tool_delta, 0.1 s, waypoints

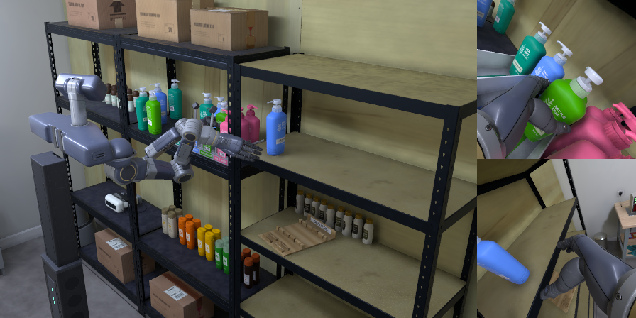R 40 651 1777, 62 48 62, 71 0 -71, 96, tips 15 -12 123, 21 105 125, 4 107 125, -13 107 122, -28 105 102. L -68 690 2204, 95 22 22, 23 0 -97, 80, tips 15 0 125, 20 -95 125, 3 -95 125, -13 -96 122, -28 -94 107. Base. Camera 1139, 0 37 93, 100 0 0

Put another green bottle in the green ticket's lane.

R500500499t500499500i500502500m500500501r500500500l500499500 L496499502500500500485t506455494i501523500m501511499r501507500l500500500 B500500500
